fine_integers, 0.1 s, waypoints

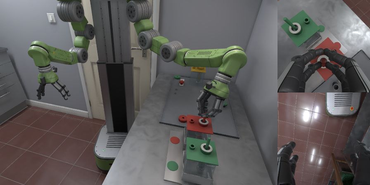R 373 -265 972, 0 0 -100, 0 100 0, 126, tips 18 -74 147, 18 74 147, -18 74 147, -18 -74 147. L 553 496 1006, 26 -36 -90, -82 -57 -1, 0, tips 19 6 146, 18 -7 146, -18 -11 147, -18 11 147. Base. Camera 1124 243 1454, -85 -4 -52, -4 100 -1
37326,-26540,97221,-2,-31400,8,12610,1844,-7383,14668,1842,7364,14673,-1842,7365,14673,-1842,-7365,14673,55315,49557,100645,25519,-13284,5956,0,1852,587,14627,1842,-728,14619,-1842,-1094,14699,-1842,1088,14693,0,0,0

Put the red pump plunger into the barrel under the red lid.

37310,-26533,97228,-2,-31409,-5,12610,1844,-7381,14668,1842,7362,14674,-1842,7362,14675,-1842,-7362,14675,55319,49538,100634,25560,-13286,5857,1834,1852,1776,14696,1842,-1745,14710,-1842,-1843,14668,-1842,1837,14662,-8,-8,3
